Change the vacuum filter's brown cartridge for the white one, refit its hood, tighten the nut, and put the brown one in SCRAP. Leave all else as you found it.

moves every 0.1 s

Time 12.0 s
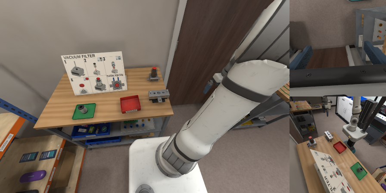C552 R606618348500600501400500493110e551514287

hold
R495499504500505500500
R488498511500513500500
R479496519500521500500
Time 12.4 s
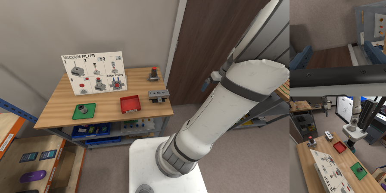C552 R603617352500600501400500506110e550514288

R472496525500529500500
R467495530500534500500
R464495532500537500500
R463495533500538500500
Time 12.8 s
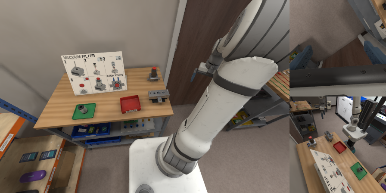C552 R588615365501600500416500554110e547515292

R463495533500538500500
R463496534501538500500
R463497534501539500500
R463498534500539500500
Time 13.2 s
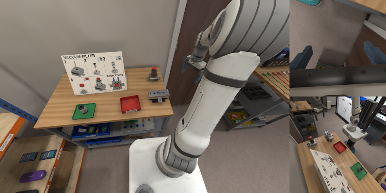C552 R575614378501600500453501588110e544516299

R464498534500539500460
R463499533501538500460
R463501533501538500460
R463502534501539500460
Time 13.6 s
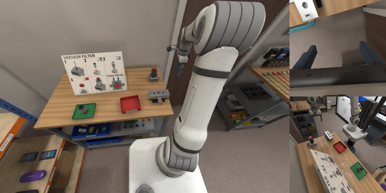C552 R559613393501600499508501600091e540520309

R463503534501539501500
R463504534501538500500
R463504533501538500500
R463505534501539500500
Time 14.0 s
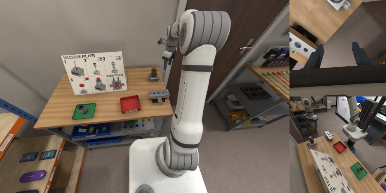C552 R541615410500600499567500574060e536526320

R463505533501539500500
R465506531501536500500
R469505528501532500500
R476504523501523500500
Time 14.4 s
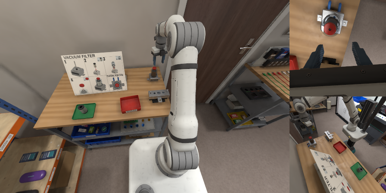C552 R527617423500600500595500532060e530535332

R482503516501511500500
R489501509
hold
R500500500500500501500
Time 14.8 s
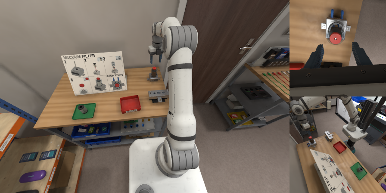C552 R523618427500600500596500527060e528538336

hold
R500500500500500500486
R499505500
R498513499
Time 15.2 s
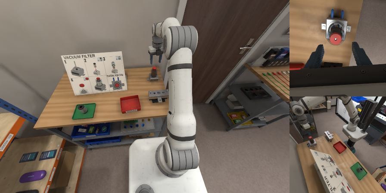C552 R523620427500600500596500527055e528539336

R497522499
R497527499500499500500
R498526500
R499520500500500500475
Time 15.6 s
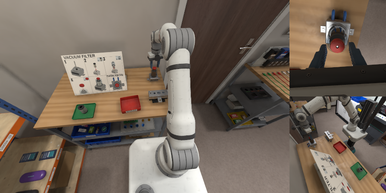C552 R522630427500600500596500528042e527541338

R499512499
R500505499
hold
hold
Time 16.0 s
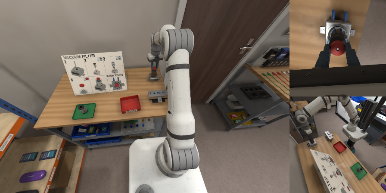C552 R522632427500600500596500528030e527542339

R500501500500484500500
R500501500500460500500
R500501500499444501500
R500501500499440501500
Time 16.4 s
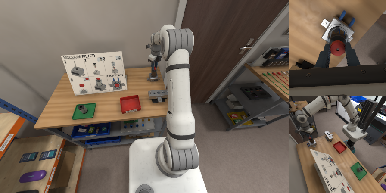C552 R522632427500600500572500570030e527542339

R500501500499439500500
R500501500500439500500
R500501500499439501500
R500501500499439501500
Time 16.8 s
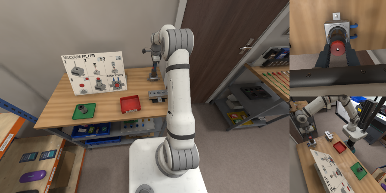C552 R522632427500600500479500598030e527542339

R500501500499439500500
R500501500499439500500
R500501500499439500500
R500501500499439500500
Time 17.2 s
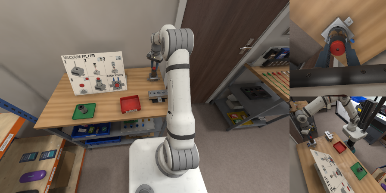C552 R522632427500600501410500544030e527541339

R500501500499439500500
R500501500499440500500
R500501500499440500500
R500501500499439500500
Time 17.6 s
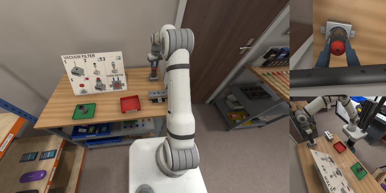C552 R522632427500600500409500458030e527542339

R500501500499439500500
R500501500500439500500
R500501500500439500500
R500501500499439500500
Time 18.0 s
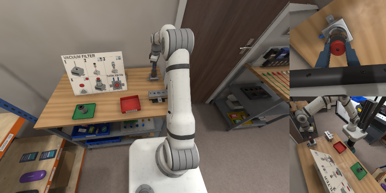C552 R522632427500600500466500406030e527541339

R500501500499439500500
R500501500499439500500
R500501500499439501500
R500501500499439501500
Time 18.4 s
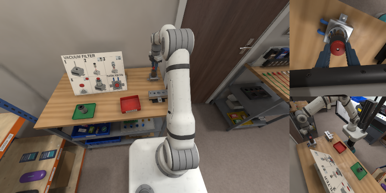C552 R522632427500600500562501421030e527541339

R500501500499439500500
R500501500499439500510
R500501500499455500500
R500501499500479500500
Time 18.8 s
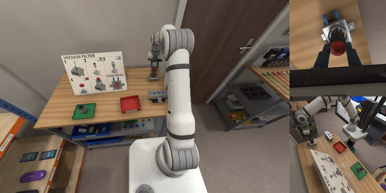C552 R522632427500600500598500480034e527542339

hold
hold
hold
hold
hold
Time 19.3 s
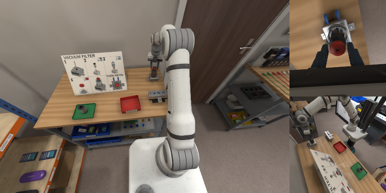C552 R522632427500600500599500484040e527541339

R500499500500525500500
R500499500500550500500
R500500500500559499500
R500500500500560499500
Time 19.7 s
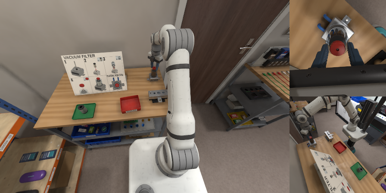C552 R522632427500600500566500425040e527542339

R500500500500560500500
R500500500500560500500
R500500500500560500500
R500499500500560500500
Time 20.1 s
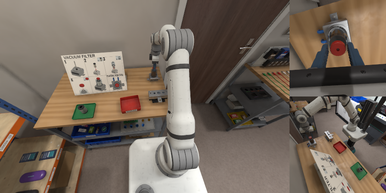C552 R522632427500600500493500400040e527542339

R501499499500560499500
R500499499500560499500
R499500500501560500500
R500500500501560500500
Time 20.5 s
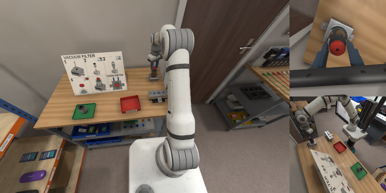C552 R522632427500600500412500453040e527542339

R501500500500560500500
R500500500500561500500
R500500500500561500500
R500499499500560500500
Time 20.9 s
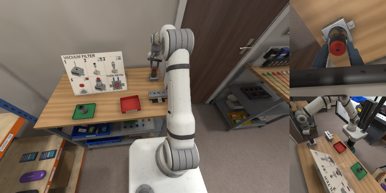C552 R522632427500600500408500540040e527542339

R500500500500560500500
R500500500500560499500
R500500500500560499500
R500499499501560500500
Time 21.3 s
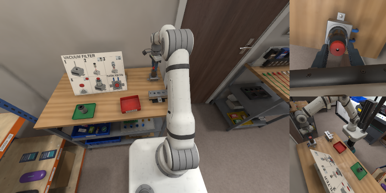C552 R522632427500600500474500597040e527542339

R500500500501560500500
R500500500500556500481
R500500500500535500500
R500499500500513500500
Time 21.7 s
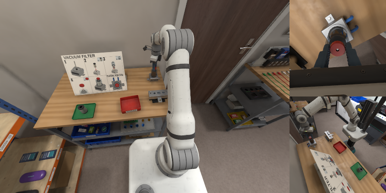C552 R522633427500600500538500593032e527542339

hold
R500499500500496500500
R500499500500474500500
R500499500500452500500
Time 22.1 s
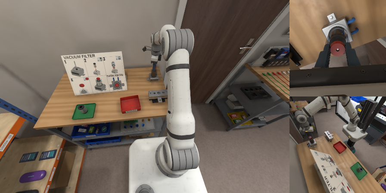C552 R522633427500600500514500599031e527542339

R500499500500442500500
R500499500500440500500
R500499500500440500500
R500499500500440501500
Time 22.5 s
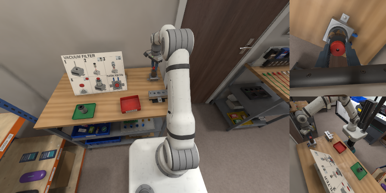C552 R522632427500600500440500580031e527542339

R500499500499440501500
R500499500499440500500
R500499500500440500500
R500499500500439500500
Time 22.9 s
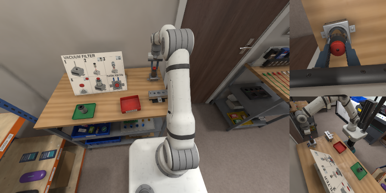C552 R522632427500600500400500492031e527542339

R500499500500439500500
R500499500499440500500
R500499500499440500500
R500499500500440501500
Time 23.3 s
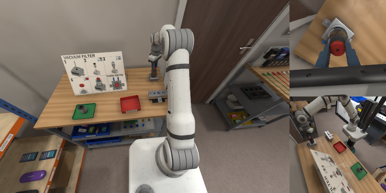C552 R522632427500600500445500417031e527542339

R500499500500440501500
R500499500499440500500
R500499500499440500500
R500499500499440500500
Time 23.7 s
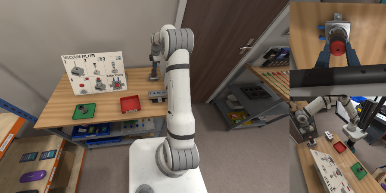C552 R522632427500600501520500402031e527541339

R500499500499440500500
R500499500499439500500
R500499500499439500500
R500499500499444500510
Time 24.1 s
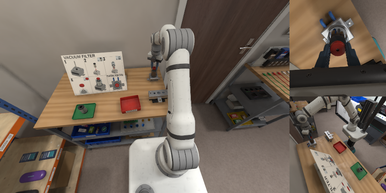C552 R522632427500600501593500464031e527541339

R500499500499465500500
hold
hold
R500500499500500500500
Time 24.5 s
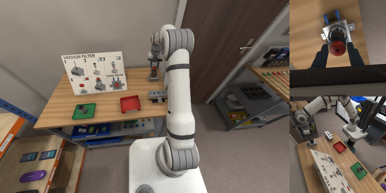C552 R522632427500600500599500484041e527542339

hold
hold
hold
R500500500500525500500
R500499500500550500500
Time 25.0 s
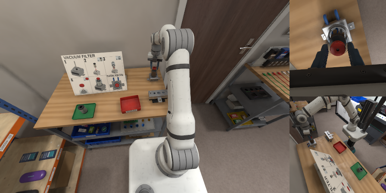C552 R522632427500600500596500471041e527542339

R500499500500559500500
R500500500500560499500
R500500499500560499500
R500500499500560500500
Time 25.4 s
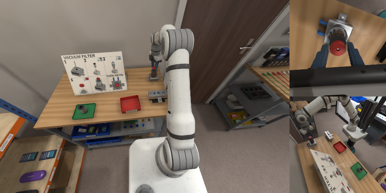C552 R522632427500600500537500407041e527542339

R501499500501560500500
R501500500500560499500
R499500500500560500500
R499500500500560500500
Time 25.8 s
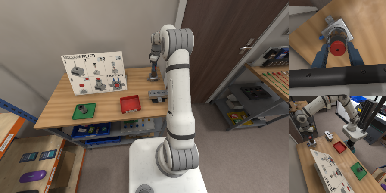C552 R522632427500600500451500413041e527542339

R500499499500560500500
R500500500500560499500
R500500500500561499500
R500500500501561500500
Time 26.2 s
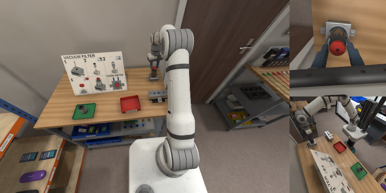C552 R522632427500600500401500485041e527542339

R501499500501560500500
R501499499500560500500
R500500500500560500500
R500500500500560500500
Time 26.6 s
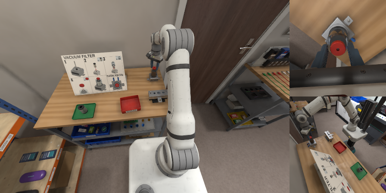C552 R522632427500600500427500568041e527542339

R500500500500560500500
R500500500501560499500
R500500500501560499500
R499499499500556500480
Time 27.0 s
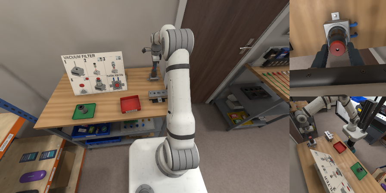C552 R522632427500600500508500600041e527542339

R500499499500535500500
R500500500500513500500
hold
R500500500500496500500
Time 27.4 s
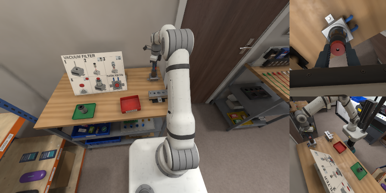C552 R522632427500600500539500592031e527542339

R500500500500474500500
R500500500500452500500
R500500500500442500500
R500500500500440501500
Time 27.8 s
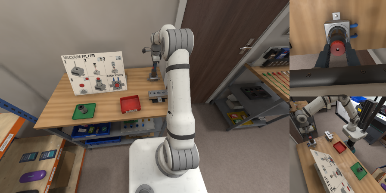C552 R522632427500600500481500598031e527542339

R500500500499440501500
R500500500499440500500
R500500500500440500500
R500500500499440500500
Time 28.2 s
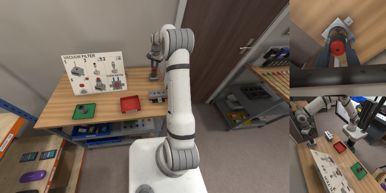C552 R522632427500600500411500546031e527541339

R500500500499440500500
R500500500499440500500
R500500500500439500500
R500500500500439500500
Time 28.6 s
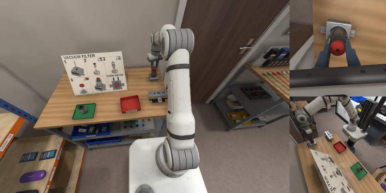C552 R522632427500600500409500459031e527541339

R500499500499440500500
R500499500499440500500
R500499500499440501500
R500499500499440501500
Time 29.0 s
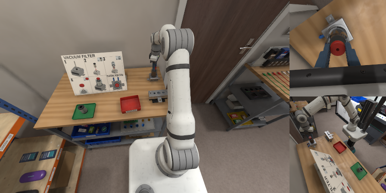C552 R522632427500600500475500403031e527541339

R500499500499440500500
R500499500499440500500
R500499500499440500500
R500499500499440500500
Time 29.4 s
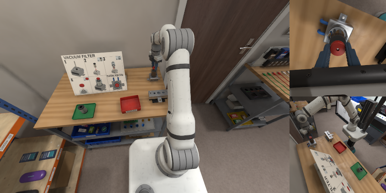C552 R522632427500600501551500414031e527541339

R500499500499439500500
R500499500499443500510
R500499500499465500500
R500499500499488500500
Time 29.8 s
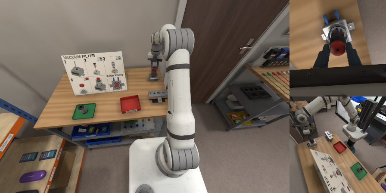C552 R522632427500600500598500483039e527541339

R500501499500498500500
hold
hold
R500499500
hold
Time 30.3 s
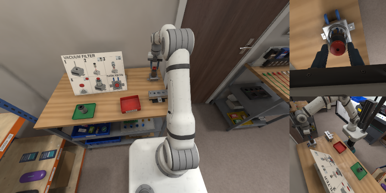C552 R522632427500600500599500484041e527541339

hold
R500500500500525500500
R500500500500550500500
R500500500500559500500
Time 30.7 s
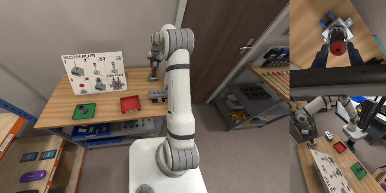C552 R522632427500600500581500441041e527541339

R500500499500560499500
R500500499500560499500
R500500500500560500500
R501500500500560500500
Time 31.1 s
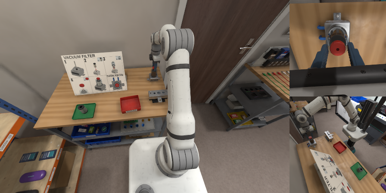C552 R522632427500600500504500400041e527542339

R501500500500560500500
R500500500501560499500
R499499500501561499500
R499499499500560500500
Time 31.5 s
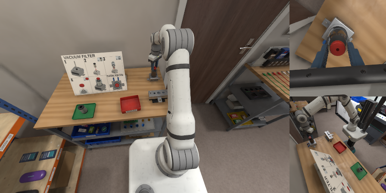C552 R522632427500600500424500435041e527541339

R500500500500560500500
R501500500500560500500
R500500500500560500500
R500500500501560500500
